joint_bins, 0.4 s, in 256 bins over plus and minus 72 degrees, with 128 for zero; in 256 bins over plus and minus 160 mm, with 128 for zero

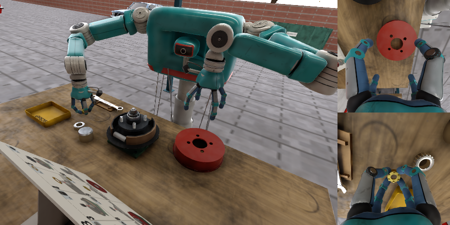R joints 44 64 -59 104 71 -78 78, 417 -341 42, -1 0 -100, 86 -51 0, 22, tips 0 -17 123, 18 0 122, 0 18 122, -18 0 122. L joints 67 53 -55 124 -92 100 -59, 361 183 218, -1 0 -100, -78 -63 1, 112, tips 0 62 123, 62 0 124, 0 -63 123, -62 0 123. Torso joints 492. Base. Camera 872 271 488, -78 -33 -53, -44 89 9

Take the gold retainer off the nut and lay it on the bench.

125 124 126 122 124 132 126 14 128 122 132 137 128 133 128 138 133 119 128 133 128 128 128 128 128 128 128 226 128 128 128 128 128 128 128 128 128 128 128 128 128 128 128 128
